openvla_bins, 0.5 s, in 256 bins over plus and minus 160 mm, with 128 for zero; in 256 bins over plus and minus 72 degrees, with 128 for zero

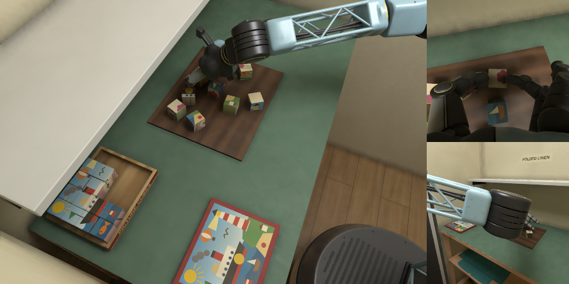R -46 -222 947, -48 4 87, 66 -64 39, 32, tips 0 -29 158, 30 112 167, 0 26 160, -30 112 167. Camera 738, 1 -54 -84

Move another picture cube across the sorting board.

188 118 96 128 133 136 28 128 128 128 128 128 128 128 128 128 128 128 128
